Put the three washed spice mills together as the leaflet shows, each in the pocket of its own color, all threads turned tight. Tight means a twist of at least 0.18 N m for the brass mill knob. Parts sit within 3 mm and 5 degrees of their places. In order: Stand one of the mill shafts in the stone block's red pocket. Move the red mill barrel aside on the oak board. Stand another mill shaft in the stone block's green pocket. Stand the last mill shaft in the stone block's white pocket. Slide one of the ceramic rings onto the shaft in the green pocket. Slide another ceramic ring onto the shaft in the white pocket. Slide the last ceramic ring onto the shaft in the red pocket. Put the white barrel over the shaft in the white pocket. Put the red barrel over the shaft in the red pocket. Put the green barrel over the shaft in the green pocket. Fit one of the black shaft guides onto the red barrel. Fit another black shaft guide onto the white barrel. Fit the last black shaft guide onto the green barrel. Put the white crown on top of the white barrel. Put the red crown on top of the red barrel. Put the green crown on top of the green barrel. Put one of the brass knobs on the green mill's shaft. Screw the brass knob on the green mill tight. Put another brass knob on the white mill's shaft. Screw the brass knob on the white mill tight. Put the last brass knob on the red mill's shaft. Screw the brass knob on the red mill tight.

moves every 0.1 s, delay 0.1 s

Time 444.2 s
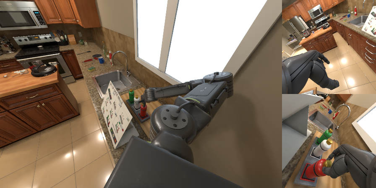C542 R502630365500600500478500598010t514524604i514555605m506538553r492535547l482535543e574555324 L375590187518597518571500430037t512495604i513427606m505463562r491466555l482467550e436564112 E435542

hold
hold
R502499499500499500500t501510497i500489497r500501500
R501499499500496500500t500504499i500496499
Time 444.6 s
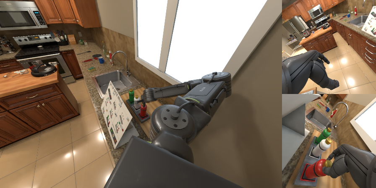C542 R501630365500600500481500598010t514524604i514555605m506538553r492535547l482535543e573556325 L375590187518597518571500430037t512495604i513427606m505463562r491466555l482467550e436564112 E435542

R501499499500483500500t500499500i500501500r500499500e507496491
R501499499499468500500t500499500i501501500r500499500
R501499499499452500500t500498500i501501500
R502499499500444500500t500498500i501502500
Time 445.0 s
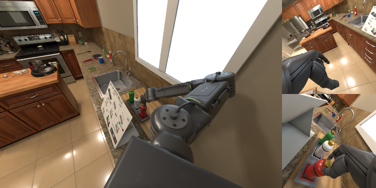C542 R501630365501600499461501592013t514523604i514558606m506538553r492535547l482535543e575554323 L375590187518597518571500430037t512495604i513427606m505463562r491466555l482467550e436564112 E435542

R501498500501450501500t500498500e489455508
R501498501501462502500i500501500
R500498502501473502500
R500499501500479501500
